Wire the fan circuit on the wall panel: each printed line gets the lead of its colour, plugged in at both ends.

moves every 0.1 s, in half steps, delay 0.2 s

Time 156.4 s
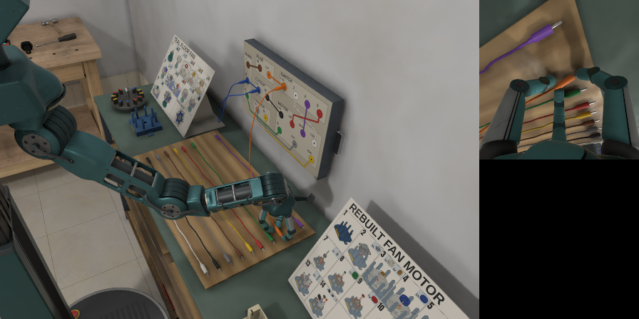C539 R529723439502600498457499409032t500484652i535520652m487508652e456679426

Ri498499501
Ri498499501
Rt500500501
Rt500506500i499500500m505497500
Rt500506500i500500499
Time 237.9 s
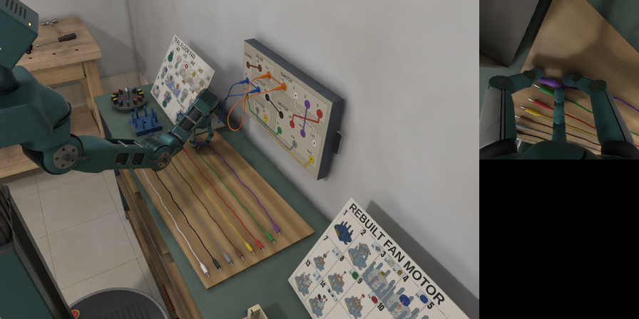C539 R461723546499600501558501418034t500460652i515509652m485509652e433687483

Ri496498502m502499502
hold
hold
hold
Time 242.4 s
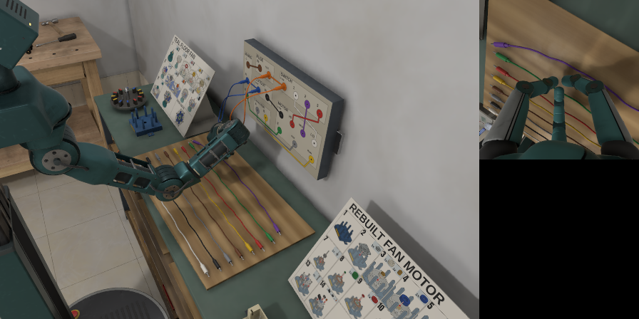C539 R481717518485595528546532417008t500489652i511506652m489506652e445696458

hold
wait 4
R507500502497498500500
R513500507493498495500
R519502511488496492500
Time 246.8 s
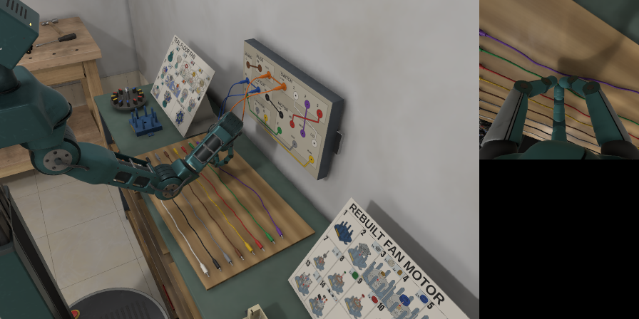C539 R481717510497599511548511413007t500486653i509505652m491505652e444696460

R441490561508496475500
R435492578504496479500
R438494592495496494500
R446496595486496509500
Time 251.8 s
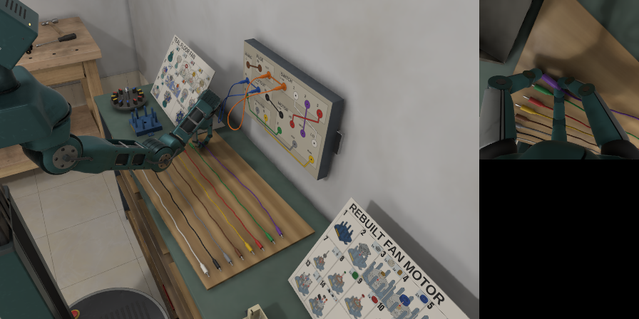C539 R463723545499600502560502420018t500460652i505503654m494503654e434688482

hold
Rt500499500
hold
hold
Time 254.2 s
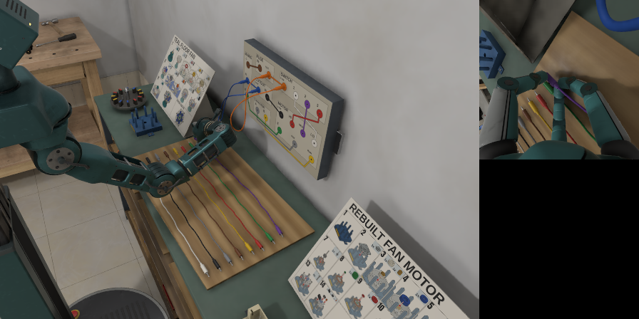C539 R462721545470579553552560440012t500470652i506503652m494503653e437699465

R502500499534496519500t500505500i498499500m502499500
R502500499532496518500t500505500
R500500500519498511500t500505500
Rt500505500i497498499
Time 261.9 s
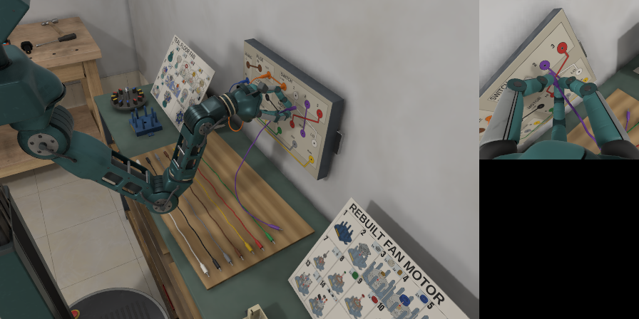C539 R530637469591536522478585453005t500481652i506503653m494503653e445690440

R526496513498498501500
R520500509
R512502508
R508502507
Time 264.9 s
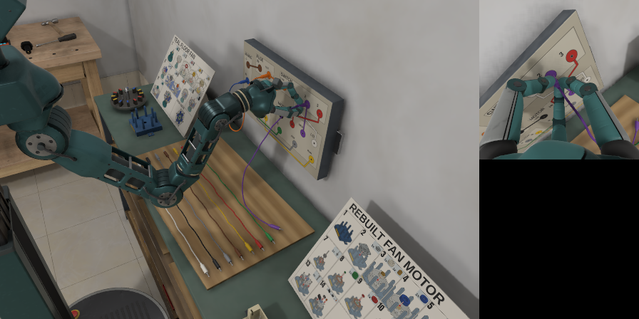C539 R539637473590536523478585452003t500484650i506503653m495503653e449686443

hold
hold
hold
hold
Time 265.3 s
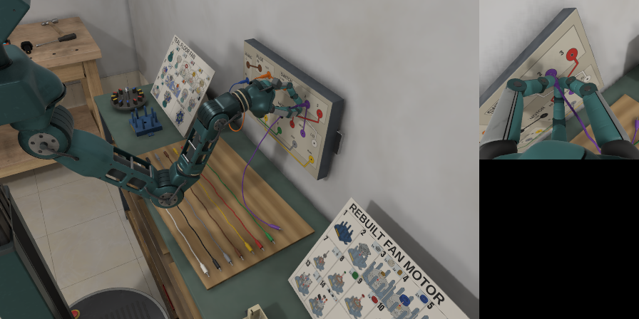C539 R539637473590537524478585452003t500483650i506503653m495503653e449687442

Rt500515493i476486482m524486482
Rt500504499i494496497m506496497
Rt500499500i501500500m499500500
Ri501501500m499501500
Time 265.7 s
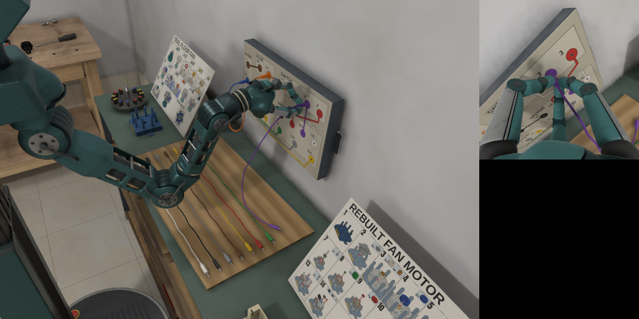C539 R539637473590537524478585452004t500483650i506503653m495503653e448686442

Rt500499499i502501499m498501499
hold
hold
hold
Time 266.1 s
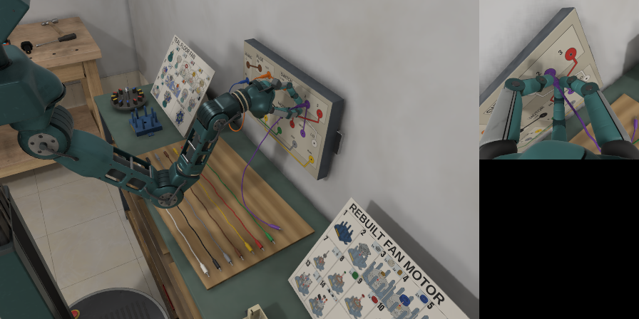C539 R538637473590537523478585452009t500480650i508505653m492504654e448687442

R500498500502498499500
R499500498503496495500
R499502498505492491500
R497500497510488484500
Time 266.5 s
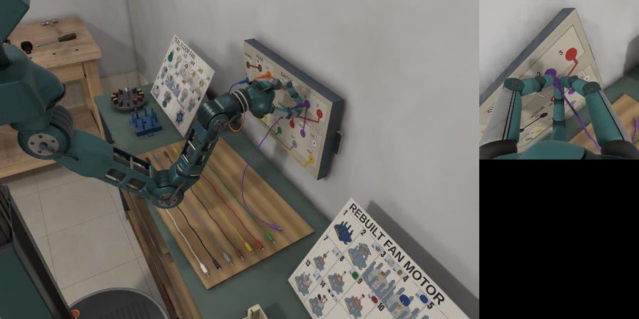C539 R538637473590536524479585452009t500480650i508505653m492505653e448687442

R497500497514484479500t500501500
R495502497515482475500t500502500
R495502497514482473500t500503500
R497502497514482476500t500504500
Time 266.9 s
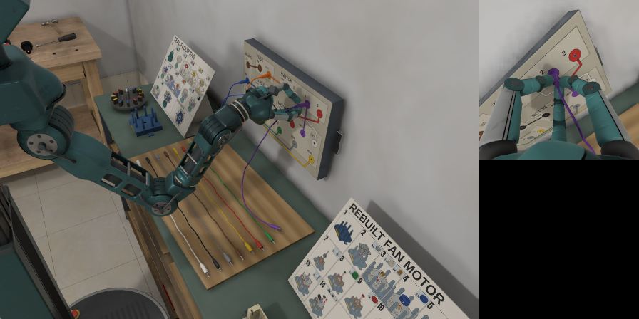C539 R538637473591523535494590457009t500481650i509505653m492505653e445691438

R497502497514484479500t500504500
R499500498510488484500t500504500
R499498498507494489500t500504500
R498498501503496495500m501499500
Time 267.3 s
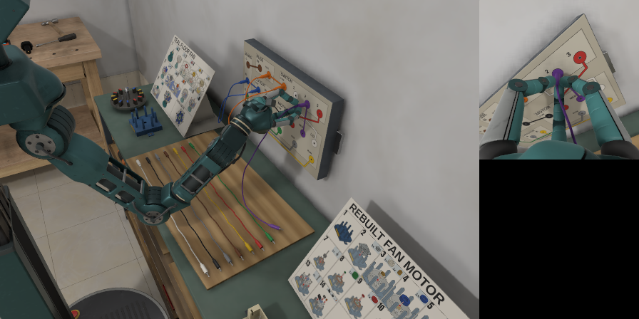C539 R537637472588504547514593466006t500485650i509505653m492505653e440695434

R498500501t500503499
hold
Rm502499499
Rt500503499
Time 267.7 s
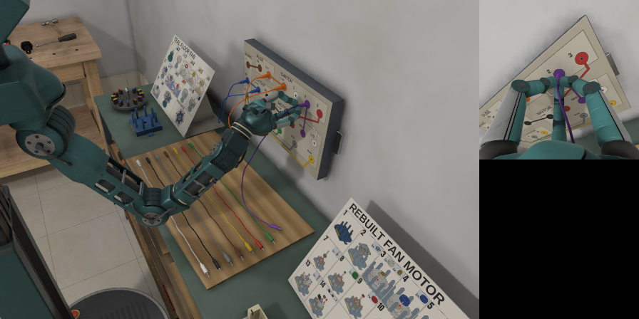C539 R537637472587500549518593468005t500487650i509505653m491505654e440696433

hold
Rm502499499
Rt500503498i499499500
hold
Rm503498499
hold
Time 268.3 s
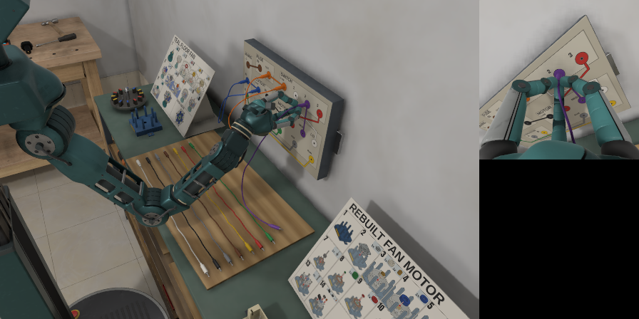C539 R537637472587500549518593468004t500488650i509505653m492505654e440696433

hold
Rm503498498
Rt500501500i491495495m510494494
R500498500500502500500
Rt500501500i491495495
Rt500503499i491495495m510494494
Ri490494494m511494493
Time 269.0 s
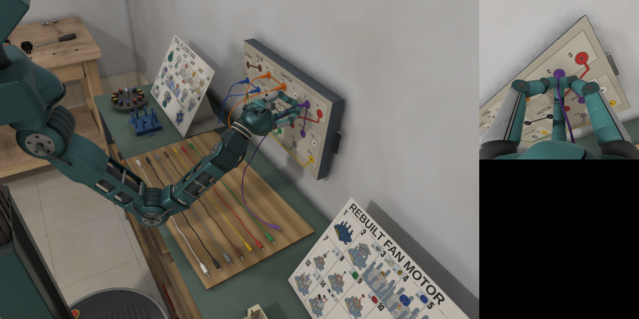C539 R537637472587500549518593468003t500488650i507504653m493504653e440696433

Rt500505498i489494493m512493493
R504500502t500506497i488493492m513493492
R508500504i487493492m514492492
R513500507i489494494m512493493
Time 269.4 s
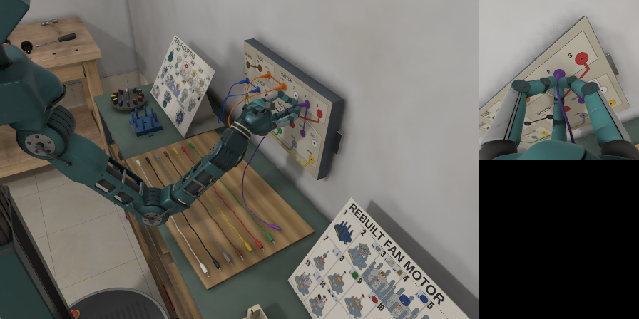C539 R537636472588500548518593468002t500487651i507504652m494503652e439696433

R520500512t500502499i493496496m508496496
R525500515
R534500519
R536502522
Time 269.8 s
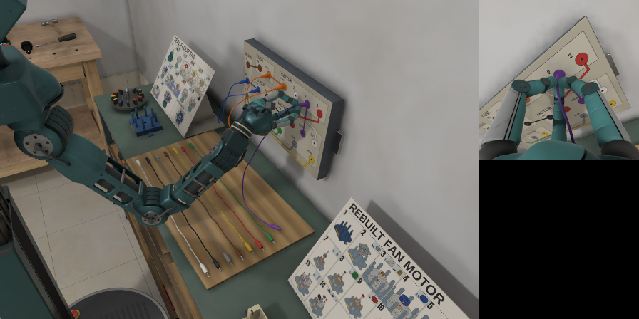C539 R537636472588500548518593468001t500487651i507504652m494503652e440695433

R537502524
R539502523
hold
hold
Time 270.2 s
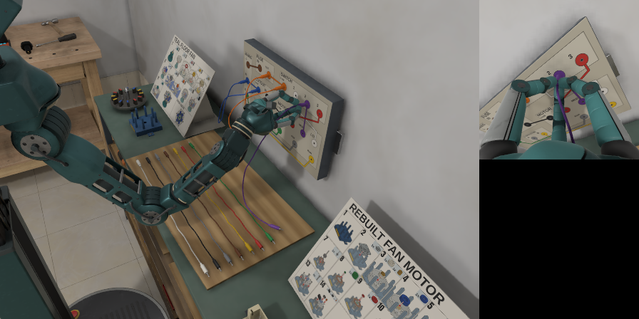C539 R538636472588500548518593468002t500487651i506504651m494504651e441695434

hold
R517502512
R500502503
R497502500
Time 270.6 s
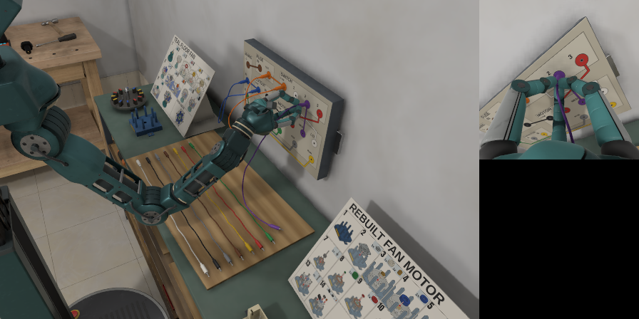C539 R538636472588500548518593468002t500487651i506504651m494504651e441695434

R496500498
hold
hold
Rt500505498i492495496m509495495
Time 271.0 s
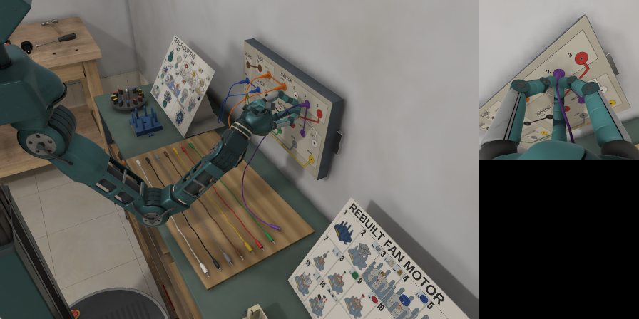C539 R537637472588500548518593468002t500486651i506504652m495503652e439696433

Ri491495495m510494494
Rt500506497i490494494m511494493
Rt500507497i489493493m512493493
Rt500508496i488493492m513493492
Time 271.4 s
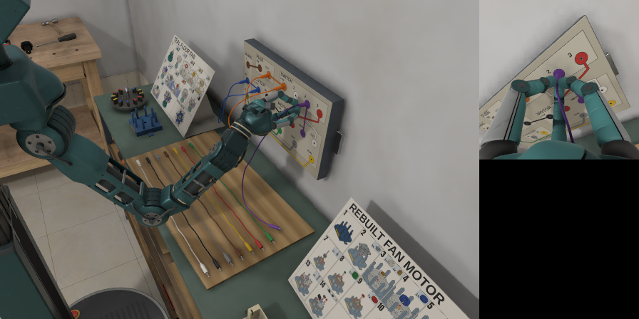C539 R537637472588500548518593468001t500486652i506503652m495503652e439696433

Rt500509496i487492492m514492491
R497496500t500510495i486492491m515491490
R496496498t500511495i485491490m516491489
Rt500512494i484491489m517490488
Ri483490488
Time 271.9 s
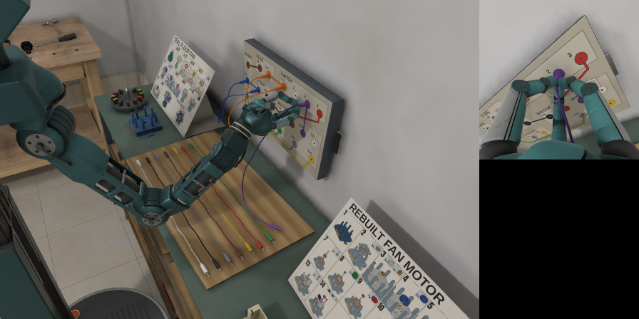C539 R537637472588500548517593468000t500486651i506503652m495503652e439696433

Rt500511494i484491489
Ri485491490m516491489
Rt500509495i487492491m514492490
Rt500504498i496497496m504497496
Rt500499500i505503499m494504499
Rt500497501i509505501m490506501
Rt500497501i509505501m490506501
hold
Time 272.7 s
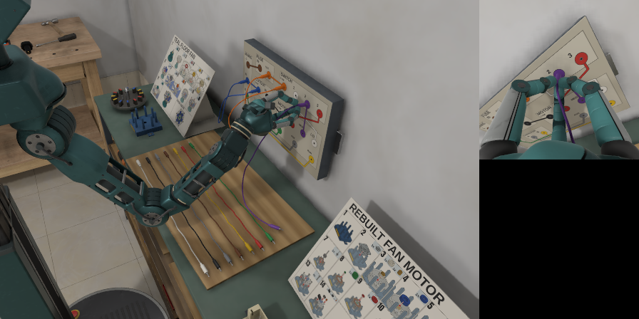C539 R537636472588500548518593468005t500486652i508504651m493504651e439696433

Ri502501500m498501500
hold
hold
hold
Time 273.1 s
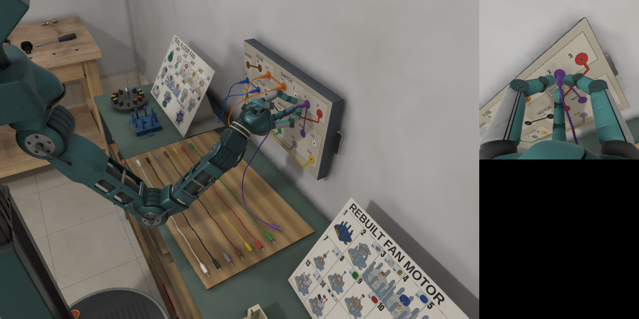C539 R536636472588500548518593468018t500483653i515509652m485509652e439696433

hold
hold
hold
hold
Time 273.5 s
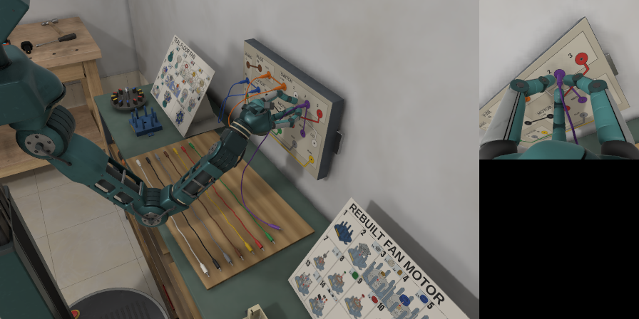C539 R536636472588500548518593468018t500483653i515508652m485509652e439696433

hold
R500498500
hold
hold
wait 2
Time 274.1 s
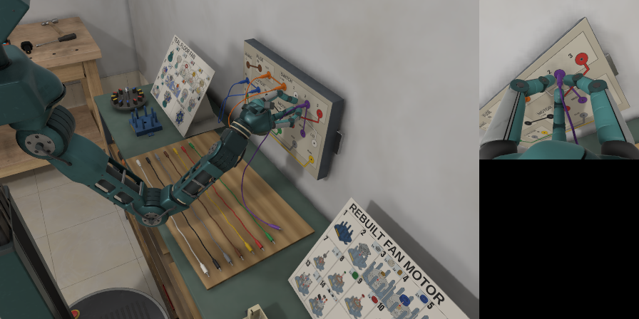C539 R536636472588500548518593468018t500483653i515508652m485509652e439696433

hold
R501502502
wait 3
R500502500t500505500i496498500m504498500
R501504502500498500500
Rt500505500i496498500m504498500
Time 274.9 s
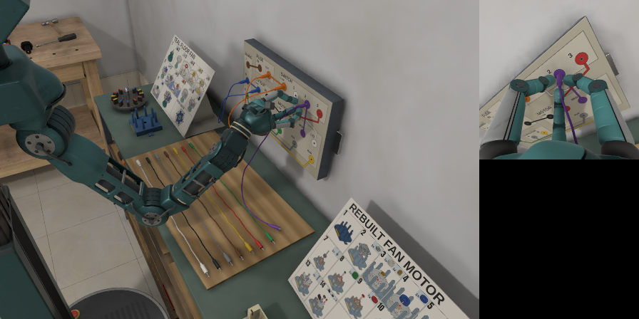C539 R537636472588500548518593468017t500483653i515508652m485509652e439696433

Rt500502500
Rt500507496i492495495m509495495
Rt500502500i499499500m502499500
R504498502t500504498i495497498m505497497
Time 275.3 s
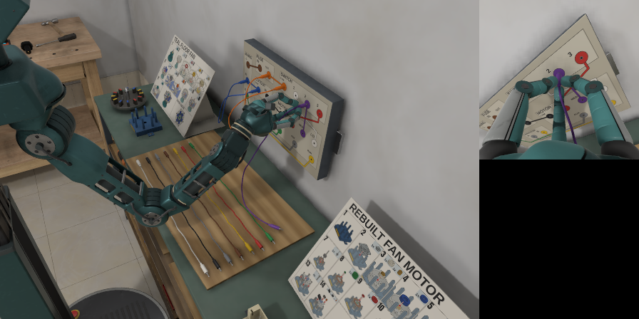C539 R537637472587500549518593468007t500489653i510506652m489506652e439696433

R509498505t500510495i488493493m513493492
R515500509t500517490i480488485m521488485
R521502514t500517489i479488484m522487484
R528504519t500516490i480488485m521488485
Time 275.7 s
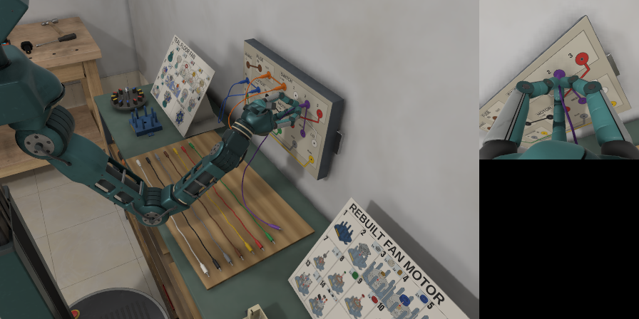C539 R537636472587500549518593468002t500492651i508505651m491505651e440695433

R533504522t500515491i481489487m519489487
R532504520t500513493i483490489m517490489
R531504519t500509495i488493493m513492493
R532506520t500505498i493496497m508495497
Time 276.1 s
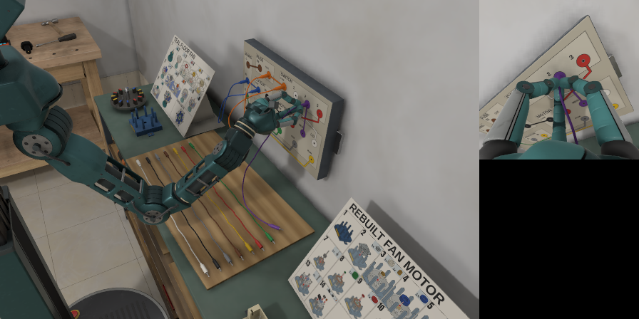C539 R539636473587500549518593468001t500492651i507504650m491505650e441694434

Rt500503499i496498499m505497499
hold
hold
hold
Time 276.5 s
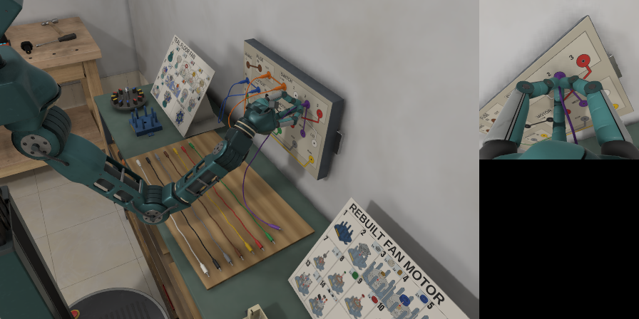C539 R539636473587500549518593468002t500492651i508504650m491505650e442694434

R516506510
R501506502
R498504501
R497502500
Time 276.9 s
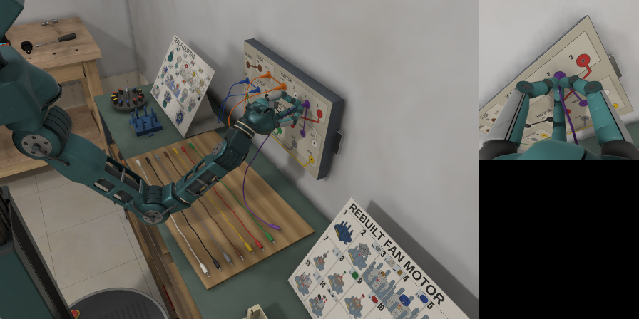C539 R539636473587500549518593468002t500491651i508505651m491505651e441694434

Rt500505498i493496497m507496497
Rt500506497i492495496m508495496
Rt500507497i491495495m509495495
Rt500508496i490494494m511494494
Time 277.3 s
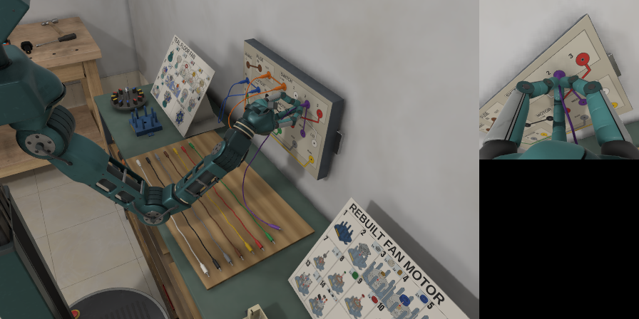C539 R538637473587500549518593468002t500491652i508505651m491505652e441695434

Rt500509495i489494493m512493493
Rt500510494i488493492m513493492
hold
Rt500506497i492495495m508495495
Rt500498500i500500499m500500499
Rt500492501i506503501m494503501
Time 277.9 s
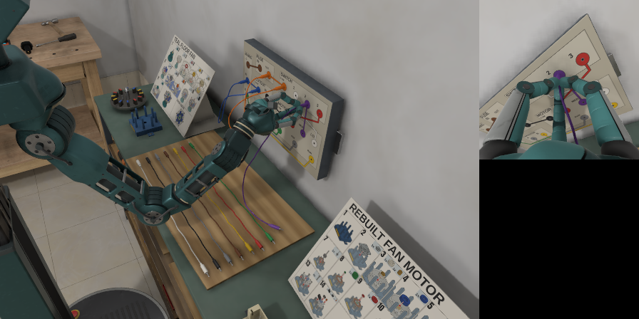C539 R538637473587500549518593468002t500492651i508505651m492505652e440695434

Rt500492501i507504501m494504501
Rt500493501m494504501
Rt500498500m497502500
Ri501500500m499500500
hold
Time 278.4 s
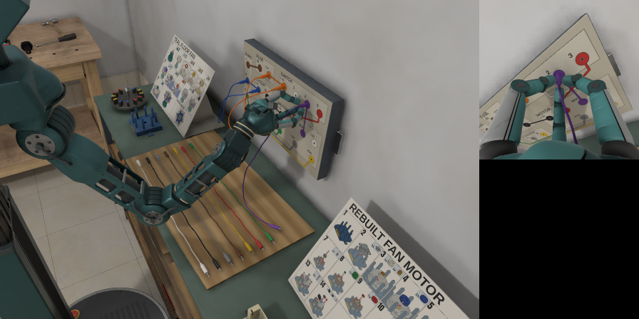C539 R538637473587500549518593468016t500483653i514508652m486508652e440695433

R497500500
R495500497
R488500492
R480500488
R466500481
